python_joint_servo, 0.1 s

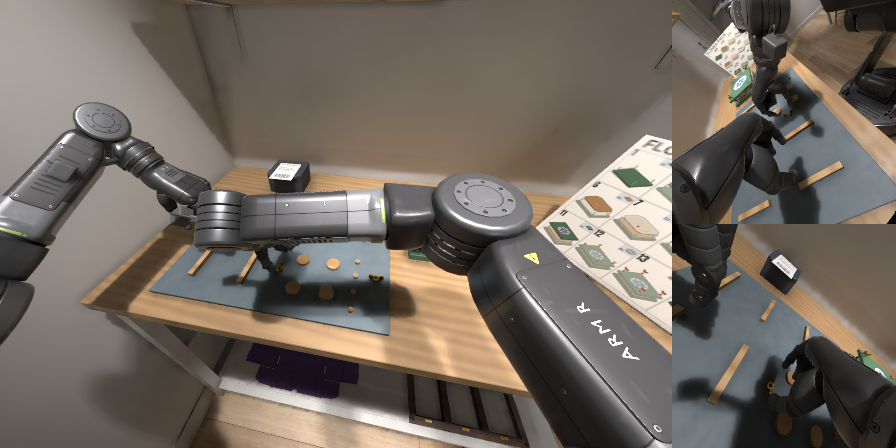R joints 109 -8 -93 82 61 -96 103, 515 135 55, 3 -1 -100, 97 -24 3, 27, tips 15 17 124, 15 77 125, 7 43 74, -10 40 66, -22 39 60. L joints 91 45 -53 64 110 -108 -73, 548 301 115, -1 -3 -100, 18 98 -3, 27, tips 15 -18 124, 15 -77 125, 6 -43 74, -10 -40 66, -21 -39 59. Torso joints 168. Base. Head 0 30. Camera 179 3 437, 76 0 -65, 0 -100 0
right.servo_j([1.902, -0.141, -1.628, 1.433, 1.068, -1.673, 1.797])
right.gripper.move(0.027)
right.move_thumb(0.015, 0.017, 0.124)
right.move_index(0.015, 0.077, 0.125)
right.move_middle(0.007, 0.043, 0.074)
right.move_ring(-0.010, 0.040, 0.066)
right.move_little(-0.022, 0.039, 0.060)
left.servo_j([1.597, 0.790, -0.916, 1.116, 1.924, -1.879, -1.275])
left.gripper.move(0.027)
left.move_thumb(0.015, -0.018, 0.124)
left.move_index(0.015, -0.077, 0.125)
left.move_middle(0.006, -0.043, 0.074)
left.move_ring(-0.010, -0.040, 0.066)
left.move_little(-0.021, -0.039, 0.059)
torso.move(0.168)
base.move(0.000, 0.000, 0.000)
head.move(0.001, 0.517)

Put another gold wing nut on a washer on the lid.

right.servo_j([1.886, -0.142, -1.639, 1.438, 1.055, -1.666, 1.808])
right.gripper.move(0.028)
right.move_little(-0.021, 0.039, 0.059)
left.gripper.move(0.028)
left.move_thumb(0.015, -0.017, 0.124)
left.move_middle(0.006, -0.043, 0.075)
left.move_little(-0.022, -0.039, 0.060)
